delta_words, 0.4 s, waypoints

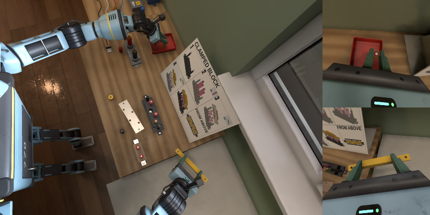R 216 777 -27, 53 66 53, 70 0 -71, 79. L 113 839 647, 68 73 12, 16 1 -99, 17. Base. Camera 919, 10 95 28, 99 -11 0

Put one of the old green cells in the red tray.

R right 0 close 10 L down 13 tipaway 0 open 15
